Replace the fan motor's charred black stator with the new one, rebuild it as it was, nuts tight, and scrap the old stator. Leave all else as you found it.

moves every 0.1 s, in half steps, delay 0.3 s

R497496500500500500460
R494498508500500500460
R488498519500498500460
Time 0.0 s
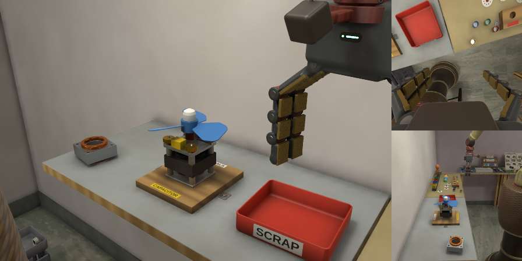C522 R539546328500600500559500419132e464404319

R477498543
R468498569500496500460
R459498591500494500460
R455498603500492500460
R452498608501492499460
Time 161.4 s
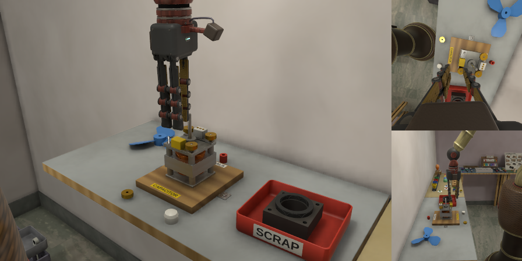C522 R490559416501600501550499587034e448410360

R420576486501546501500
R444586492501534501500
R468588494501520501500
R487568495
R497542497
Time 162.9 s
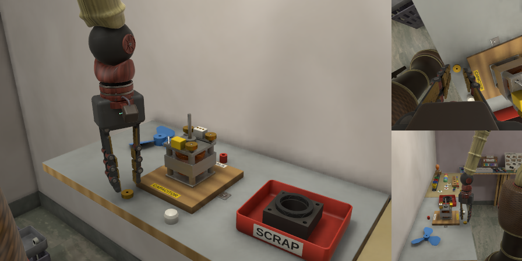C522 R463591413500600500587500549035e444426376

R499522496
R500516497
R500508497
hold
hold
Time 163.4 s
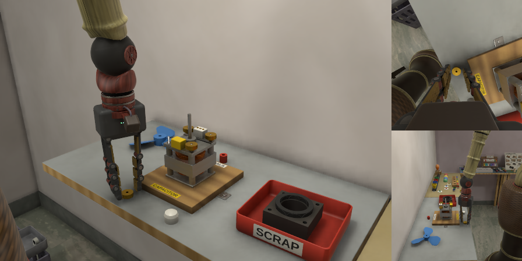C522 R463597414500600500587500549035e446430379

R499496499500500500482
hold
hold
hold
hold
hold
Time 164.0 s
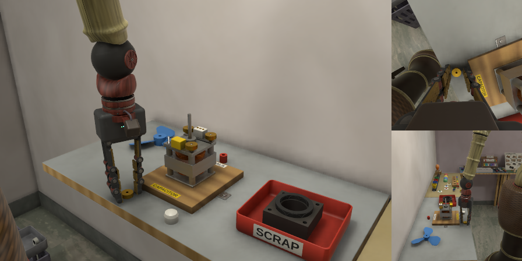C522 R463598414500600500587500549035e446431380

hold
hold
R499496496500500500492
hold
R500496497
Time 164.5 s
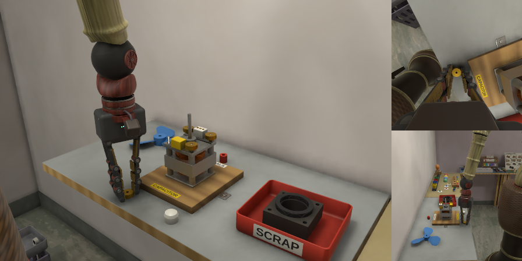C522 R463598414500600500587500549023e446431380

hold
hold
hold
hold
hold
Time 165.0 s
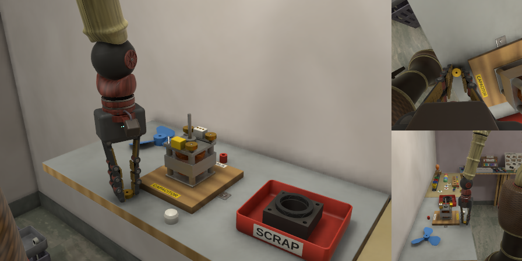C522 R463598414500600500587500549022e446431380

R500484497
R500468497
R503442500
R504420502
R511398506
R521390511500500500500
R537396520
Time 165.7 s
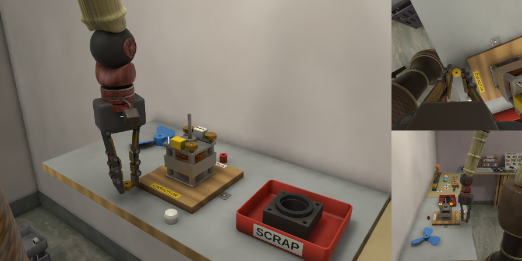C522 R464591414500600500587500549022e445427377

R552410531
R571436543
R583462549
R574488543
R555504531
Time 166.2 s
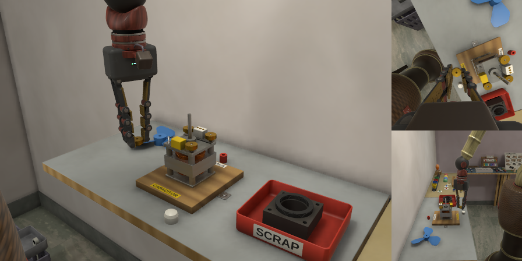C522 R472567419500600500587500549022e441413366

R528512516
R508512503
R499506499
hold
R499498496
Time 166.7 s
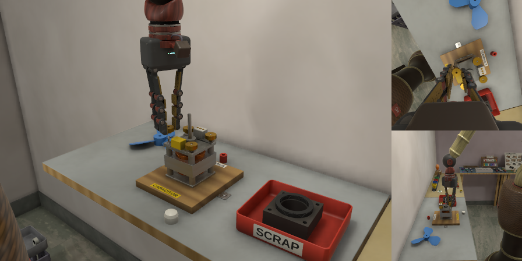C522 R486566428500600500587500549022e448417370

hold
hold
hold
R500498497
R500500497
R500504497
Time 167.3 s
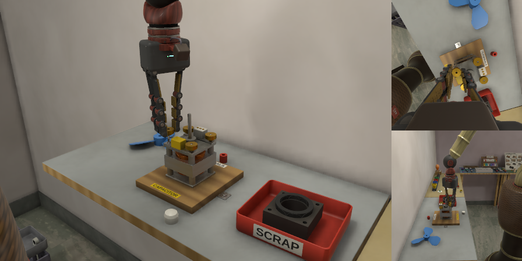C522 R486567427500600500587500549022e449418371

R500506497
R500508497
R499506499
R499506499
R500506497
R499508496
